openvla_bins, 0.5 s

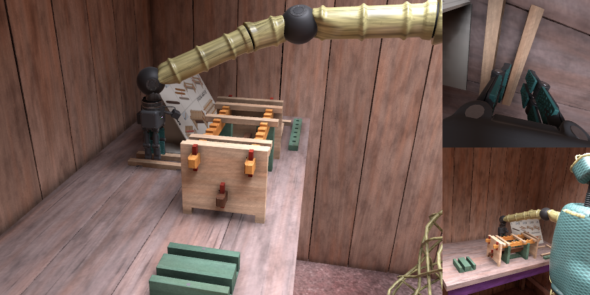R -214 11 1383, -1 92 40, -22 39 -90, 32. Base. Camera 621, 0 -92 -40

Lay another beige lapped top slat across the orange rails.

128 139 133 128 128 128 73 128 128 128
